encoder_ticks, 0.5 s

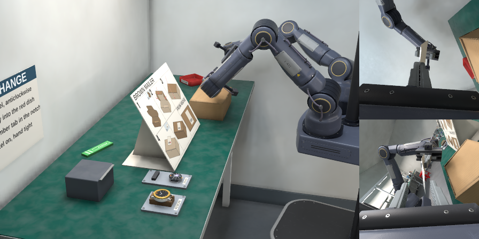R joints 13 62 19 54 47 103 123, 546 -58 196, -42 91 3, 52 27 -81, 44. L joints 3 41 -14 95 -101 -91 96, 506 83 192, 7 -100 6, 56 -1 -83, 0. Torso joints 430. Base. Camera -223 1899 766, 44 -81 -39, -88 -48 0
2199,2759,2262,2661,2583,3218,3442,44,2082,2518,1888,3129,894,1013,3146,0,430,0,0,2048

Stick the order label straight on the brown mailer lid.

2176,2732,2248,2648,2557,3186,3433,4,2086,2491,1895,3225,993,1079,3101,0,430,0,0,2048
